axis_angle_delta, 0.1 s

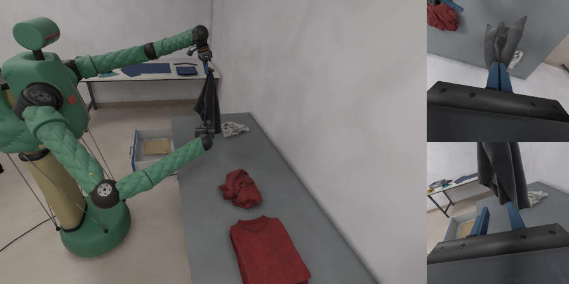R 882 -201 1130, 19 97 -15, 98 -20 0, 37. L 919 -24 1402, 20 0 -98, -10 99 -2, 2. Base. Camera 655 -1284 1814, 21 78 -58, 97 -22 5

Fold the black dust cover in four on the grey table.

right position: 0.4 3.9 0.4; rotation: 0.85 -0.24 -0.47 3.2; gripper: 3.3
left position: 0.0 -0.1 0.0; rotation: 0.46 -0.84 -0.29 0.1; gripper: 0.0
